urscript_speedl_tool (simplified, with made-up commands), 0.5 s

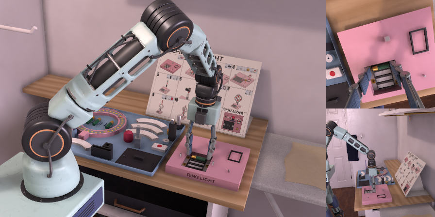R 160 703 1081, 0 100 0, 94 0 -35, 57. Base. Camera 754, 2 45 89, 100 -5 0

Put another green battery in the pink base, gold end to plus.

speedl(in_tool([0.022, -0.097, -0.140, 0.01, 0.00, 0.41]), a=5)
rq_move(149)
set_base([0.000, 0.000, 0.000])
